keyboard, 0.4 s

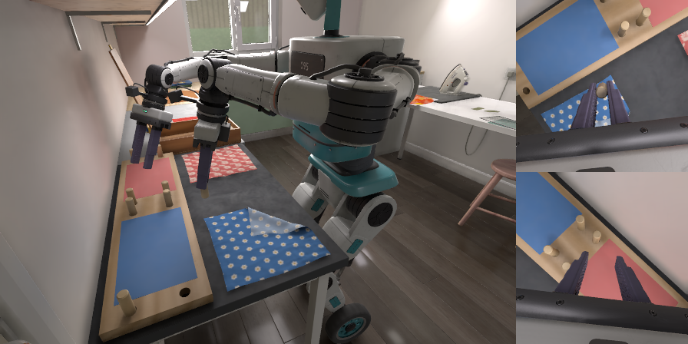R -364 343 699, -29 89 -36, -84 -5 55, 50. L -149 330 556, -24 97 0, -1 0 100, 18. Base. Camera 475, -1 49 87, 100 3 0

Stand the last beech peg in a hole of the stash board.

R> d35 f12 w82 i7 q13 l1 L> a4 r1 s83 q16 x4
